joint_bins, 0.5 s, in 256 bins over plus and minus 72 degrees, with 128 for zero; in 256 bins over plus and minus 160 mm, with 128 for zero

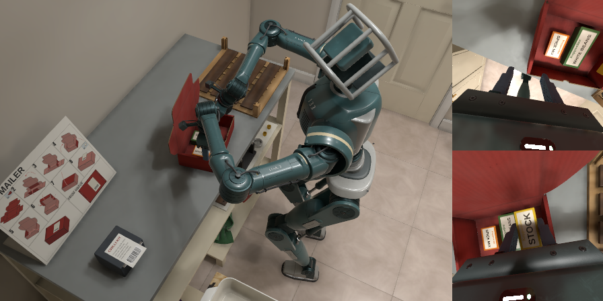R joints 95 17 -100 101 -120 77 -92, 513 -3 101, 53 3 -85, 4 -100 -1, 39. L joints 101 46 -95 106 -82 92 -120, 445 197 144, -1 2 -100, 3 -100 -2, 55. Torso joints 368. Base. Camera 97 1081 1365, 19 -58 -79, -95 -30 0

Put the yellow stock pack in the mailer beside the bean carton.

117 126 119 123 114 120 134 72 128 128 128 128 128 128 128 128 128 128 128 128
